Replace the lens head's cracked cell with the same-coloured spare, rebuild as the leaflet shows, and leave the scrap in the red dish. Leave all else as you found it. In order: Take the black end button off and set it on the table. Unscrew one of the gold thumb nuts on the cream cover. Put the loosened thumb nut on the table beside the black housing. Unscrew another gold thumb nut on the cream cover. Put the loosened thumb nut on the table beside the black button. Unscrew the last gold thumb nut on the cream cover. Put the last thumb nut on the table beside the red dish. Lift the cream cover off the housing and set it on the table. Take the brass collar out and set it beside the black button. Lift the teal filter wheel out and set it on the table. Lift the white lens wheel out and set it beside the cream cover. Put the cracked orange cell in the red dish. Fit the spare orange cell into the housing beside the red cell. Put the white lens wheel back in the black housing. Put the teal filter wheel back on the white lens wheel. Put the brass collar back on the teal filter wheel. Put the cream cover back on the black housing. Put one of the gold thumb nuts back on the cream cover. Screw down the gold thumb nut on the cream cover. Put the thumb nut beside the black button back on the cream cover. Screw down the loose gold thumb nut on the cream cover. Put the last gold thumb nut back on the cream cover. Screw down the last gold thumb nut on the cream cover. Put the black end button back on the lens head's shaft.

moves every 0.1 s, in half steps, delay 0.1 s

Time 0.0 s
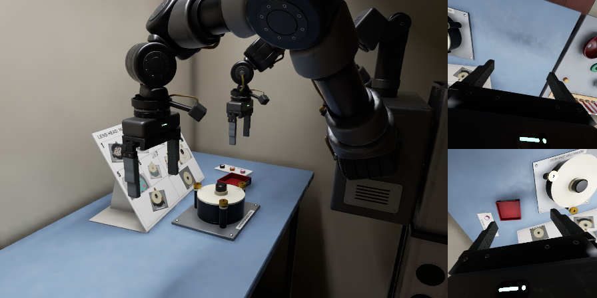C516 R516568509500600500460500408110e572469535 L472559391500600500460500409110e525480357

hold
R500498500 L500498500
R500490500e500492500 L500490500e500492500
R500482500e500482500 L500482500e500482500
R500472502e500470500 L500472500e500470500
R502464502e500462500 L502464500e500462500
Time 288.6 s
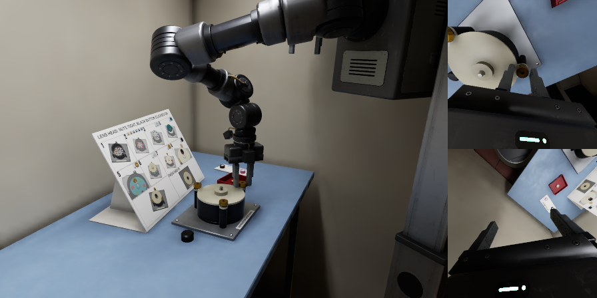C516 R573498552500600500413500450110e633399540 L518597481500600500589500546033e470499454

L500498500500372500500e500500500
L500498500500374500500
L501500502500376500500
L502500499500374500500
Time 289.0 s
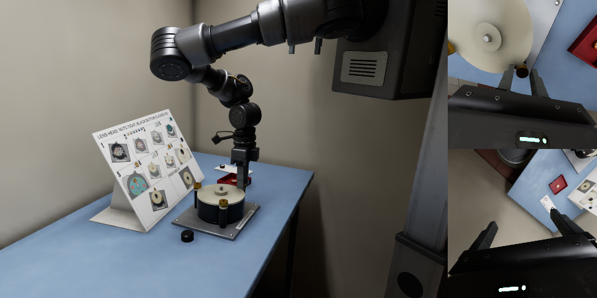C516 R573498552500600500413500450110e633399540 L518597481500600500510500600033e470501453

L500500500500374500500e501500502
L500500500498374501500
L500500500500374500500
L501500502500374500500
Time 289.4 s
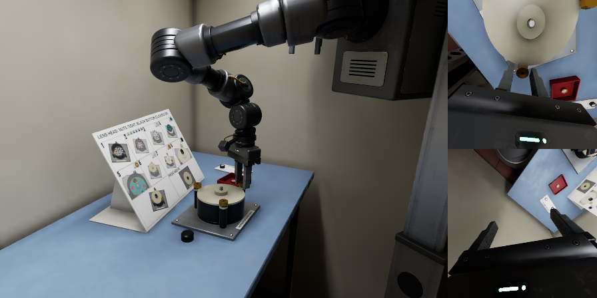C516 R573498552500600500413500450110e633399540 L518597481500600500438500579033e470501453

L502500499500372500500
L500500500500374500500e500500500
L500500500500374500500
L500500500500382500467
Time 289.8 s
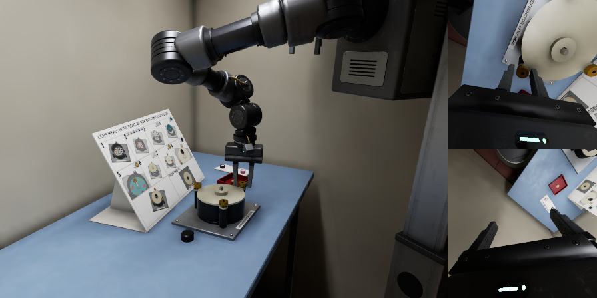C516 R573498552500600500413500450110e633399540 L518597481500600500400500491033e471502452

L502500499500424500500
L500498500500466500500
hold
hold
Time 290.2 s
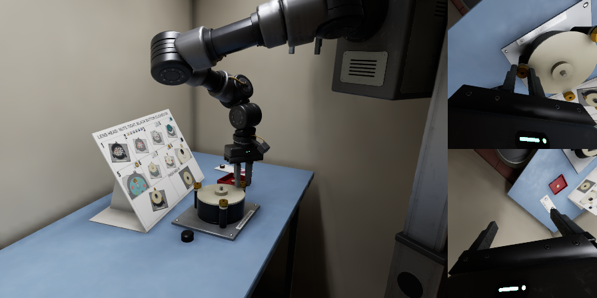C516 R573498552500600500413500450110e633399540 L518597481500600500409500458024e471503452

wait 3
L502498499
hold
hold
L502498499500548500500
L502498499500598500500
L502498499500624500500e500492506
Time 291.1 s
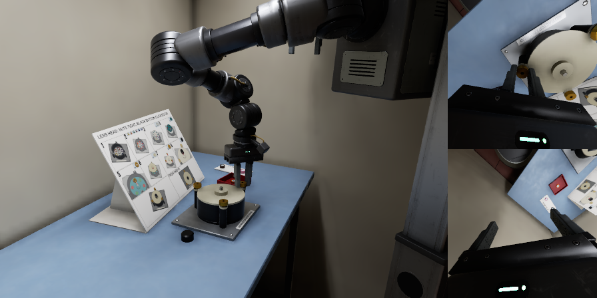C516 R572498552500600500413500450110e633399540 L518597481500600500405500468024e471503452

L502498499500626500500
L502498499500626500500
L502498499500628500500
L502498499500626500500e501494507
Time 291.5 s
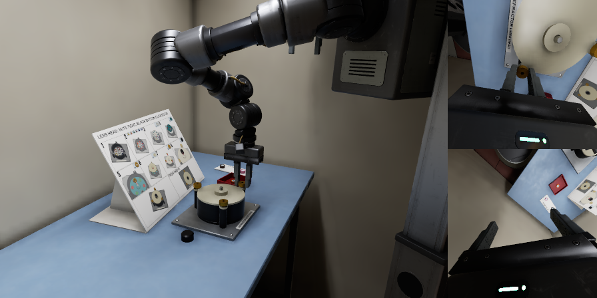C516 R572498552500600500413500450110e633399540 L518597481500600500414500551024e471502452

L502498499500628500500
L502498499498626501500
L502496499498626501500
L502498499500626500500e500492506
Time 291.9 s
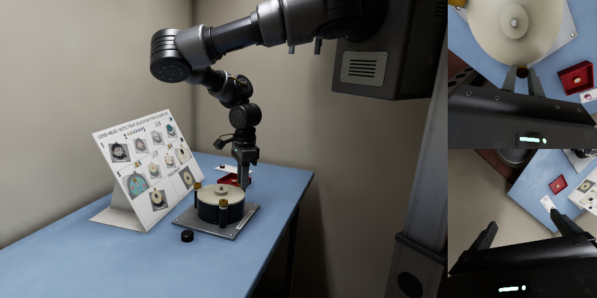C516 R572498552500600500413500450110e633399540 L518597481500600500484500599024e470501453

L502498499499626498500
L502498499500626500500
L502498499500626500500
L502498499500626500500
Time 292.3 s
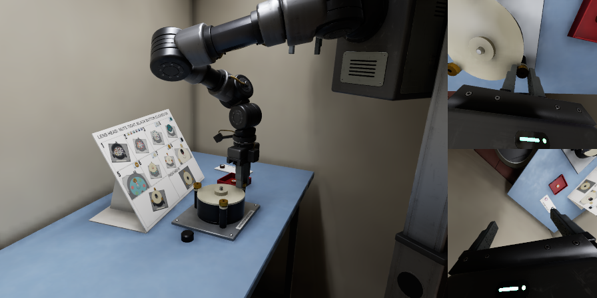C516 R572498552500600500413500450110e633399540 L518597481500600500566500575024e470500454

L502498499500626500500e501492507
L502498499498626501500
L502498499498626501500
L502498499500626500500
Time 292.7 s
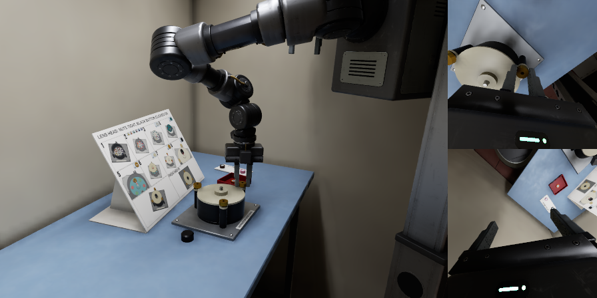C516 R572498552500600500413500450110e633399540 L518597481500600500599500487024e470499455

L502498499500626500500e500492506
L502498499500626500500
L502498499498628501500
L502498499498626501500
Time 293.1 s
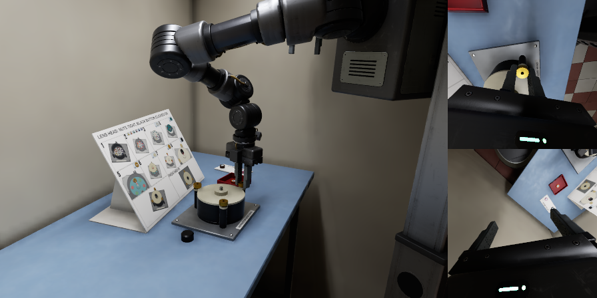C516 R572498552500600500413500450110e633399540 L518597481500600500553500415023e470498455

L502498499500618500500
L502496499499578498500
L502496499500532500510
L502496499500506500509
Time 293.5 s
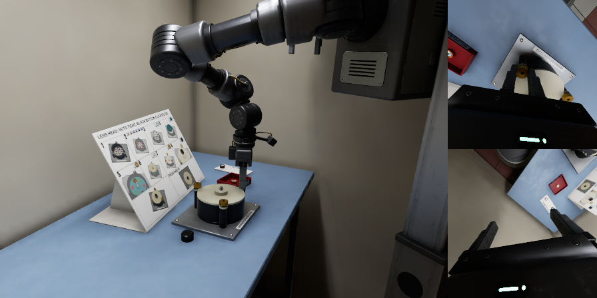C516 R572498552500600500413500450110e633399540 L518597481500600500491500400023e470498455

hold
L500498500
L500500500500492500500
L500500500500452500500e501496504
